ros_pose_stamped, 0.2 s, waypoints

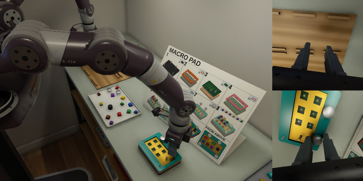R 569 -271 46, -1 0 -100, 71 70 -1, 28. L 365 441 120, -1 -1 -100, -15 99 0, 36. Base. Camera 321 -674 683, 20 75 -63, 96 -27 -1
right_pose: {position: {x: 0.5687, y: -0.2714, z: 0.0462}, orientation: {x: -0.384, y: -0.923, z: 0.002, w: 0.005}}
right_gripper: {position: 0.0278}
left_pose: {position: {x: 0.3653, y: 0.4411, z: 0.1198}, orientation: {x: 0.074, y: -0.997, z: 0.002, w: 0.003}}
left_gripper: {position: 0.0358}
base: {forward: 0.0000, left: 0.0000, turn_left: 0.000}

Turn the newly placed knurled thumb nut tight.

right_pose: {position: {x: 0.5688, y: -0.2709, z: 0.0462}, orientation: {x: -0.141, y: -0.990, z: -0.001, w: 0.005}}
left_pose: {position: {x: 0.3654, y: 0.4413, z: 0.1197}, orientation: {x: 0.074, y: -0.997, z: 0.002, w: 0.003}}
